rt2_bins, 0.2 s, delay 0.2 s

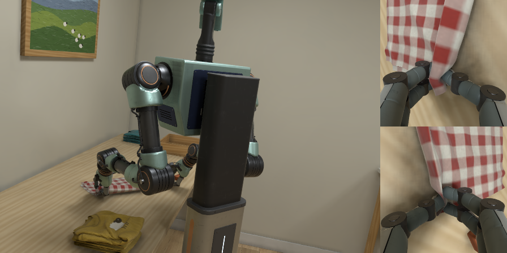R 391 -179 25, 55 16 -82, 83 -15 53, 0, tips 0 -6 143, 12 6 144, -12 6 144. L 413 177 26, 54 -18 -82, -84 -7 -54, 0, tips 0 5 142, 12 -6 145, -12 -8 145. Base. Camera -923 846 646, 75 -63 -19, -62 -77 12

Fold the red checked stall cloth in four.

0 126 128 128 127 139 131 236 128 118 131 128 135 130 128 136 130 127 128 128 128 139 127 237 128 137 130 128 121 130 128 121 130 128 128 128
